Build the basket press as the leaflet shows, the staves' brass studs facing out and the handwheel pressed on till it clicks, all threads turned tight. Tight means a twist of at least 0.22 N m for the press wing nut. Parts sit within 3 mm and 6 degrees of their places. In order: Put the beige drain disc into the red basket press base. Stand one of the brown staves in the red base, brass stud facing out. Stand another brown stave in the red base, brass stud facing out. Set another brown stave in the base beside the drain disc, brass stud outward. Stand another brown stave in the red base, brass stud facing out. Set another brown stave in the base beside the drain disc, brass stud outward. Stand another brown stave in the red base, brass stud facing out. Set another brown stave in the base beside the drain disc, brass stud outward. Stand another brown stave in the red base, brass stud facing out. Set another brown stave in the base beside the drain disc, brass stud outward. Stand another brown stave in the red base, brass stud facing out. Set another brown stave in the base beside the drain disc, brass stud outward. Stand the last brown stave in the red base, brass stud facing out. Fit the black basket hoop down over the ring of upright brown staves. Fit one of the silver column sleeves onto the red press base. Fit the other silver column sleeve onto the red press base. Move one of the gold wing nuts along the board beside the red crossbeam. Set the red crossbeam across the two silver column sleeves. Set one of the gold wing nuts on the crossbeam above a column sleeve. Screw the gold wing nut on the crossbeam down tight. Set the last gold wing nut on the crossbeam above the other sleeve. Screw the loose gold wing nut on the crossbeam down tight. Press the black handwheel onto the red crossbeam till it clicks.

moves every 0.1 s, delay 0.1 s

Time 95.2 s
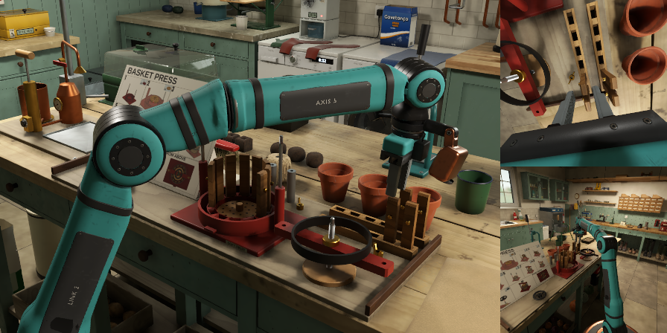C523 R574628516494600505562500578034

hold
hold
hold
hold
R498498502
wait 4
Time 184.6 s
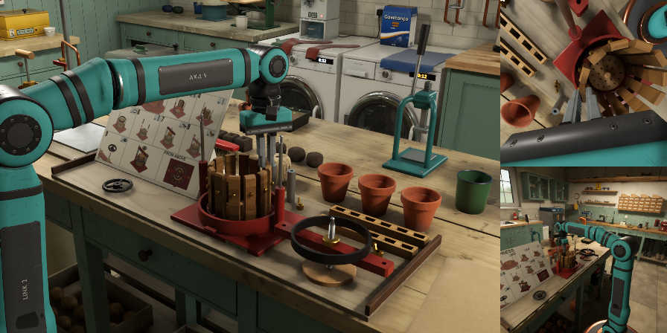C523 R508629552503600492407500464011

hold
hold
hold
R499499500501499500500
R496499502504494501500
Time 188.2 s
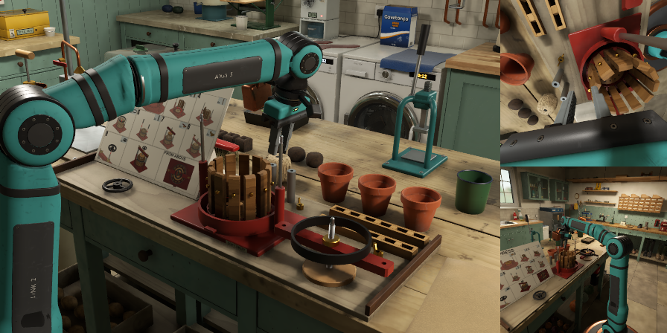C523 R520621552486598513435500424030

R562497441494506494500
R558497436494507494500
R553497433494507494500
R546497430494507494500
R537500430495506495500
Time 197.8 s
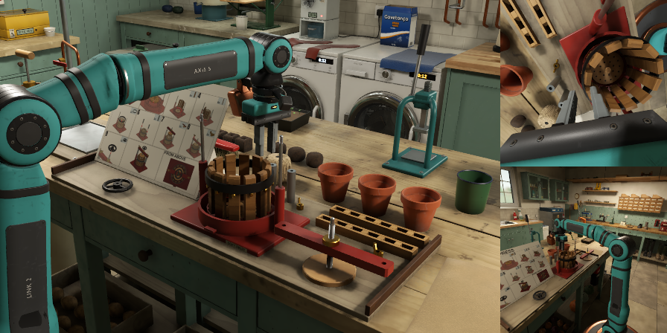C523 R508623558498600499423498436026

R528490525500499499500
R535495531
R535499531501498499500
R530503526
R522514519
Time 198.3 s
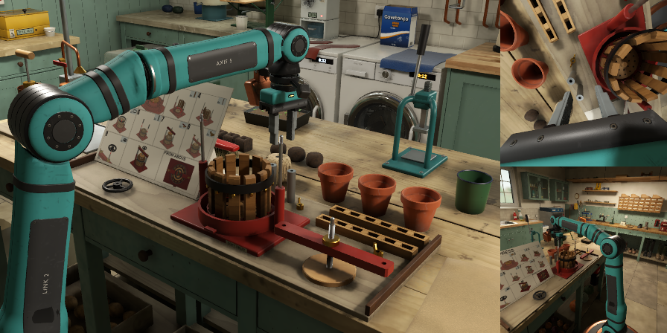C523 R519620569499600499424498435043

R514526512501499499500
R508539507
R504544503501499499500
R501539501
R500529500
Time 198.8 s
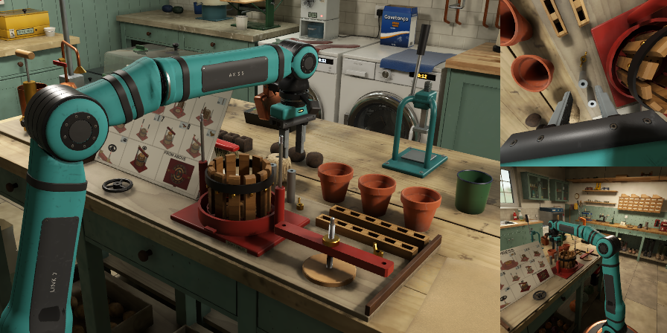C523 R524634573500600500425500434043

R499516499
hold
hold
hold
hold
R500506500500499500500
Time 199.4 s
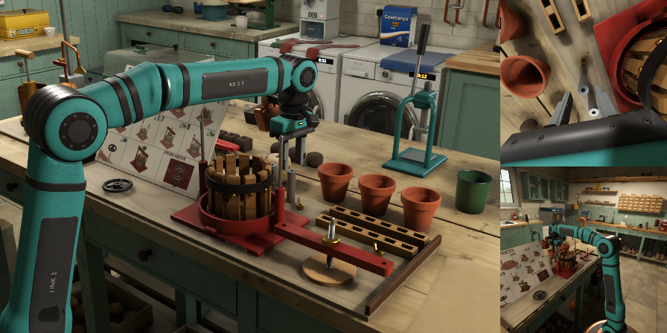C523 R524638573500600500425500434043

R500513500
R500519500
R500520499
R499517499
R499513499500500500460
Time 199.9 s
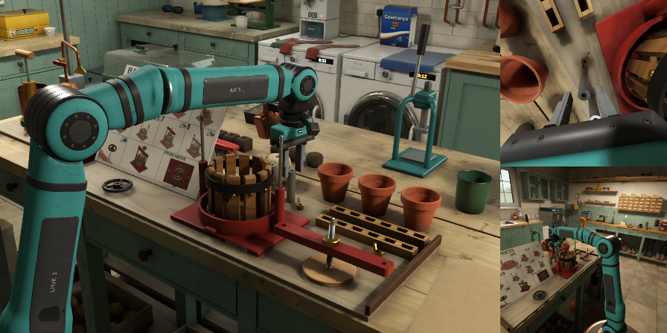C523 R524644574500600500426500433043

R499507499500500500460
R499503499500500500472
hold
R499500499
R499491499
R499480498
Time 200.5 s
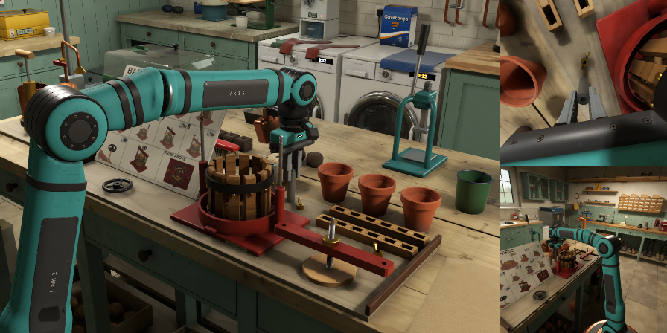C523 R524646574500600500426500433021

R498469494500498500500
R497460488500497500500
R495449477500494500500
R492438464499491500500
R491430457499487500500
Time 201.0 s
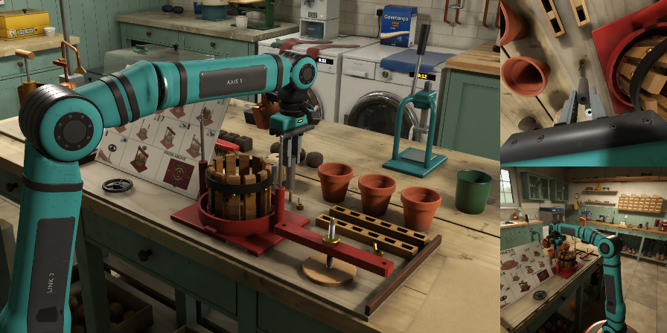C523 R523633570500600500428500430021

R490426453500484500500
R490424452500482500500
R490423451500481500500
R490423450500481500500
R489423449500481500500
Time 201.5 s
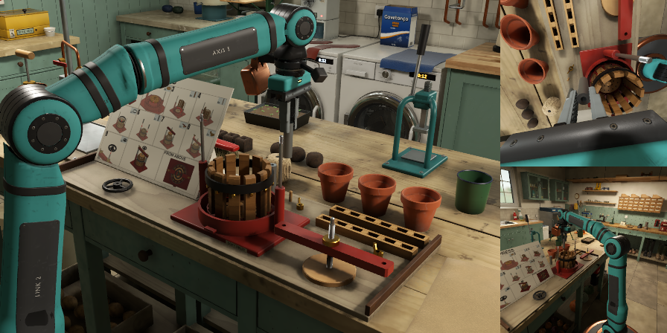C523 R520605552500600501446500416021

R489425450500483500500
R489428451500485500500
R491438457500488498500
R493451465501491496500
R495471476500495498500
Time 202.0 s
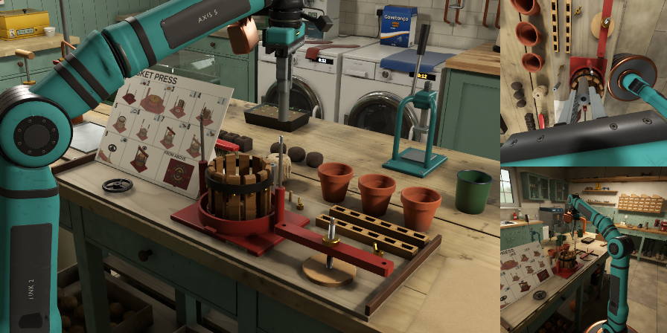C523 R516575531501600501467502406021

R496491486499497501500
R498514493
R499530497
R498533498
R497528499
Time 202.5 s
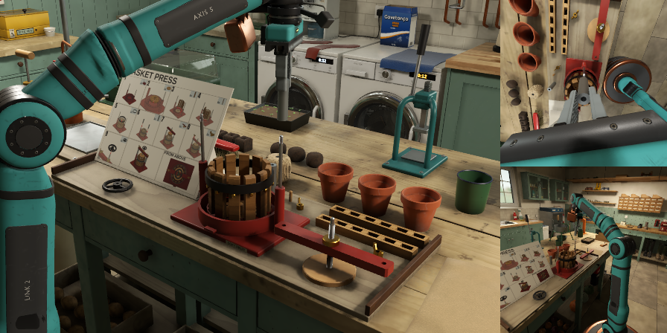C523 R515578528500600500469500405021

R498517499
hold
hold
hold
hold
R499498500499500500500
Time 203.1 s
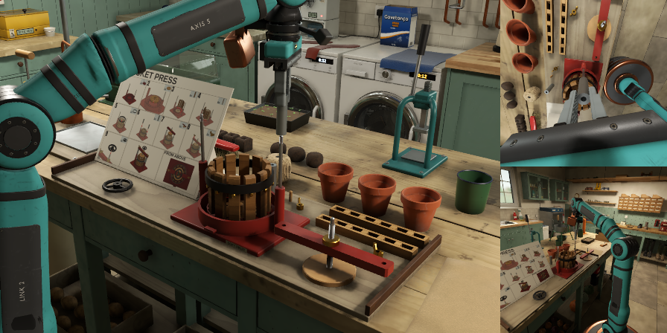C523 R515584528500600501469501405021

hold
R499500501499500499500
R499502500499500499500
R498503500
R498504499
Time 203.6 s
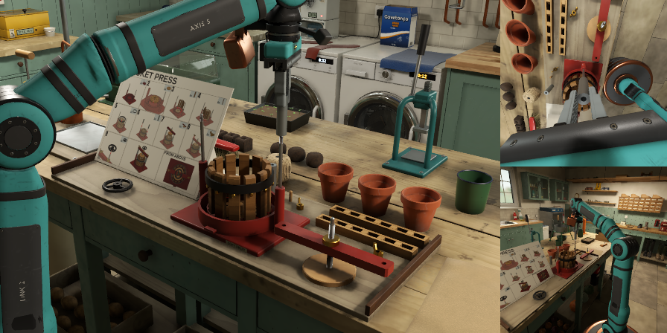C523 R515585528501600499469500405021

R499505500
R499505499
R499505500
R499505499
R499505499
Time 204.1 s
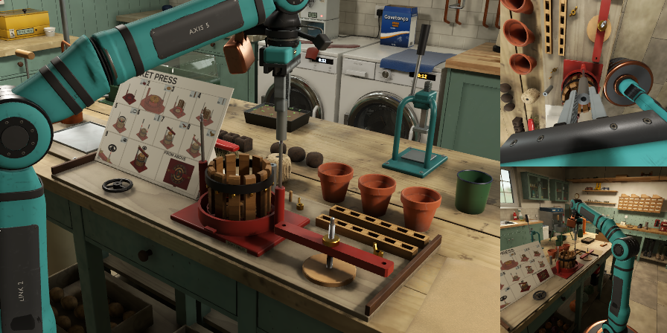C523 R515587528501600499469499405021

R499505499
R499505500
R499504500
R499503500
hold
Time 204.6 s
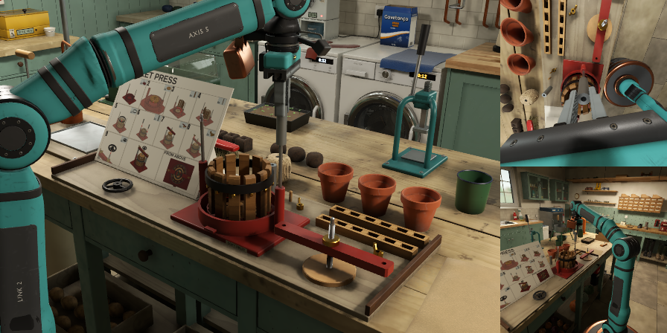C523 R515590528501600499469499405021

hold
hold
hold
R499511499
R499524499
R499534499
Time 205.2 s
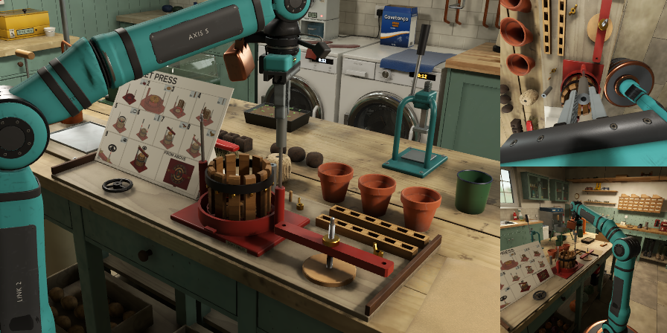C523 R515592528501600499469499405021

R499535500
R498534500
R498531500
R498528500
R499525500
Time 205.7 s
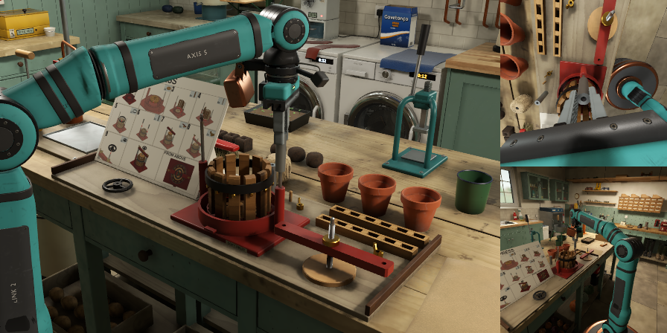C523 R515606528501600499469499405021

R499521500
R499517500
R499512499
R499507499
R499504500
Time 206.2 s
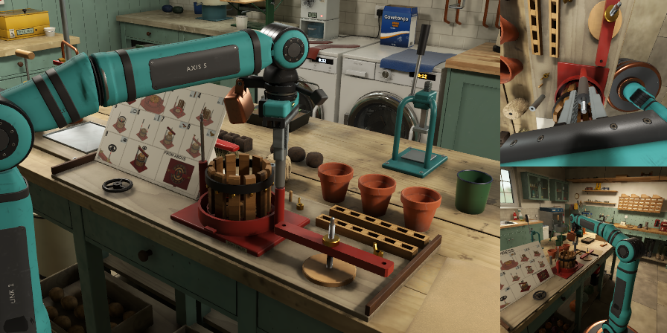C523 R515614528501600499469499405021

R499501500
hold
hold
R499500500500500500515
hold
hold
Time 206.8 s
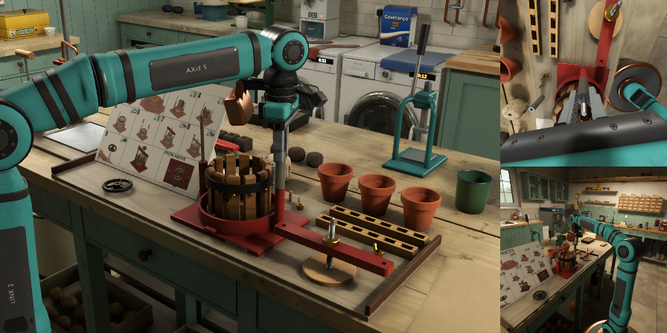C523 R515615528501600499469499405029

hold
R499492499
R499481499
R499465499
R499449500
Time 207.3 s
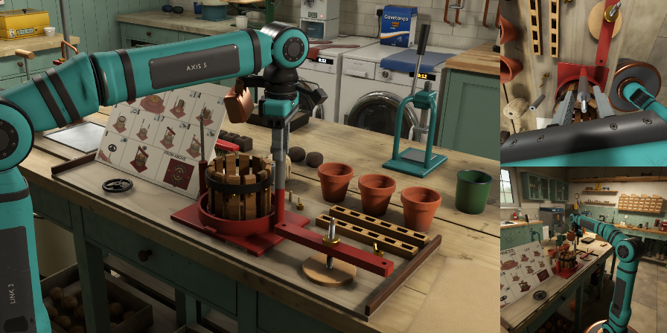C523 R515612528501600499469499405036

R499444506500501500500
R498449518500503500500
R497468535500505500506
R496489554500507500500
R496512568500509500500
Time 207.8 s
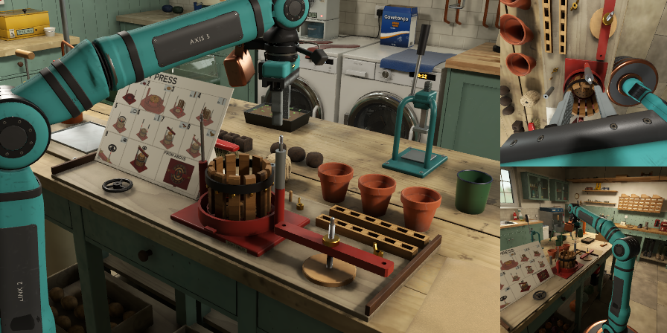C523 R515595534501600499466499406042

R496529576501510500500
R496542576501512501500
R495550574501512501500
R495558569501512501500
R496564564502512500500
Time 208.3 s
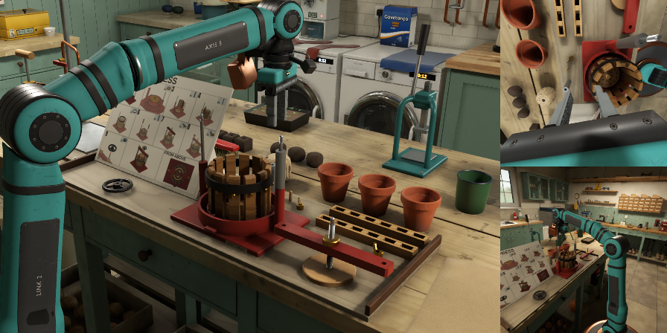C523 R514608563500600499452499412042

R496567554502511500500
R497566541502509500500
R497557526501506500500
R498543513
R499527505
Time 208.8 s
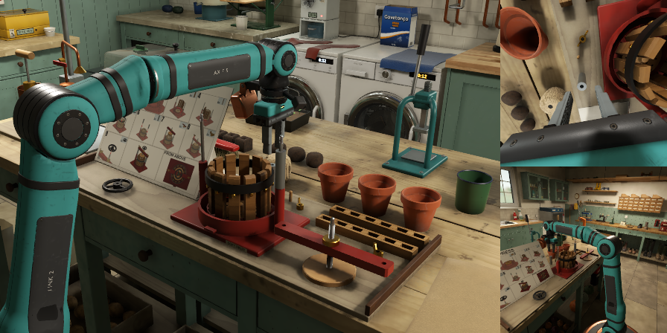C523 R513634582500600500441500419042

R499514501
hold
hold
hold
R499506500
R499513500
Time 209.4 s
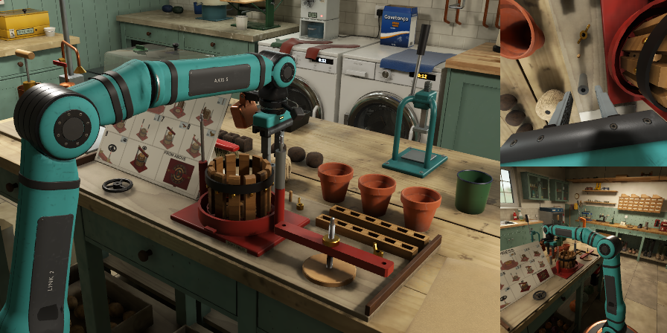C523 R513638583500600500441500419042

R499519500
R499521500
R499517499
R499513499500500500460
R500507499500500500460
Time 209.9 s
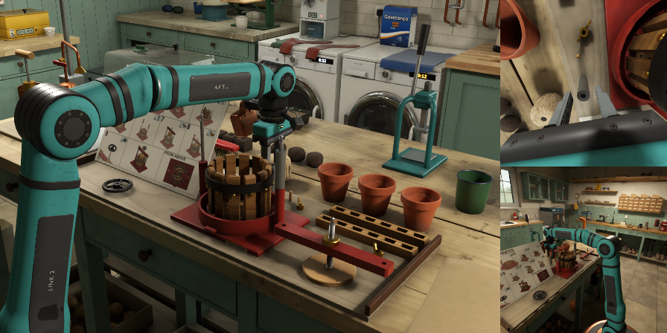C523 R512645583500600500441500419042

R500502499500500500462
hold
R500498499
R500489499
R500475499
R499453499
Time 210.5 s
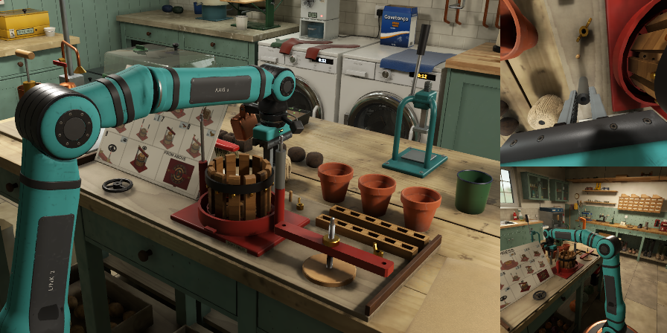C523 R513646583500600500441500419021

R499436499
R499428499
R498429498
R492436495500497500500
R483442491500494500500
